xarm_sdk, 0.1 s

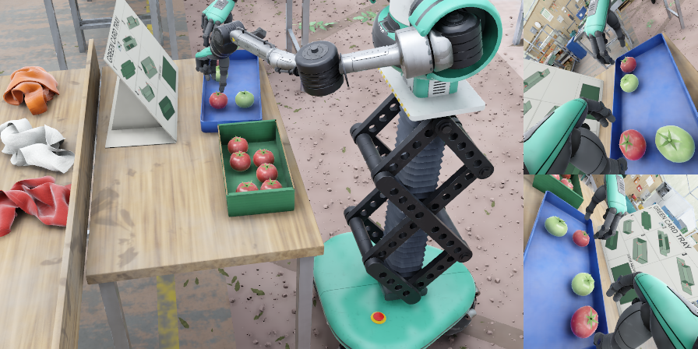R 476 -467 93, 18 0 -98, 64 76 11, 59, tips 15 10 124, 24 83 125, 6 84 126, -10 40 66, -21 39 59. L 504 -231 89, 8 1 -100, -32 95 -2, 58, tips 14 -10 124, 24 -83 125, 6 -83 125, -10 -40 66, -21 -39 60. Base. Camera 618 1382 1003, -11 -78 -61, -99 16 -2
right.set_servo_cartesian([475.6, -467.2, 92.9, 173.3, 8.0, 139.1])
right.set_gripper_position(520)
right.move_thumb(15.1, 9.7, 124.3)
right.move_index(24.0, 83.5, 125.0)
right.move_middle(6.2, 83.5, 125.5)
right.move_ring(-9.6, 40.2, 66.2)
right.move_little(-21.2, 39.2, 59.3)
left.set_servo_cartesian([504.4, -231.0, 89.3, -178.8, 4.6, -161.1])
left.set_gripper_position(516)
left.move_thumb(14.4, -10.0, 124.4)
left.move_index(23.8, -83.2, 125.5)
left.move_middle(6.3, -83.4, 125.4)
left.move_ring(-10.0, -39.9, 66.1)
left.move_little(-21.5, -39.3, 59.8)
base.move(0.0, 0.0, 0.0)

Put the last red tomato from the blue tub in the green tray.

right.set_servo_cartesian([474.6, -465.2, 75.0, 173.3, 8.2, 139.1])
right.set_gripper_position(578)
right.move_thumb(15.1, 6.7, 124.3)
right.move_index(24.0, 87.5, 125.0)
right.move_middle(6.2, 87.5, 125.5)
right.move_ring(-9.8, 40.5, 65.6)
right.move_little(-20.6, 39.5, 59.1)
left.set_servo_cartesian([504.5, -231.9, 71.0, -177.9, 7.5, -161.0])
left.set_gripper_position(582)
left.move_thumb(15.4, -6.0, 124.4)
left.move_index(23.8, -87.3, 125.5)
left.move_middle(6.3, -87.4, 125.4)
left.move_ring(-10.0, -39.9, 66.2)
left.move_little(-21.3, -39.3, 59.8)
base.move(0.1, -0.1, 0.0)
